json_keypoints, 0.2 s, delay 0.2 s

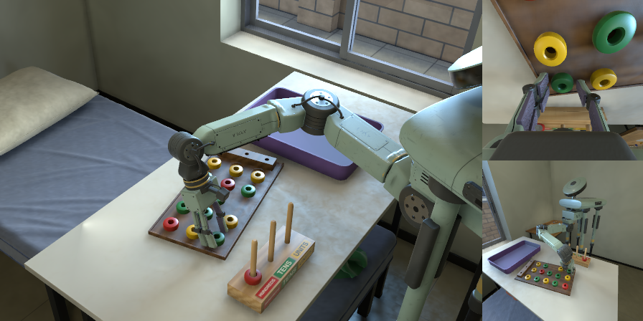R 535 389 34, -31 -14 -94, 40 -91 0, 50. Base. Camera -376 884 1065, 67 -42 -61, -51 -86 2
{"arm": {"points": [572.7, 405.7, 146.7, 521.0, 420.8, 33.8, 549.4, 356.7, 34.1]}, "base": [0.0, 0.0, 0.000]}

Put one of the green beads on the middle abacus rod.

{"arm": {"points": [573.5, 405.5, 145.4, 530.0, 402.8, 32.6, 541.9, 375.3, 32.6]}, "base": [0.0, -0.1, 0.000]}
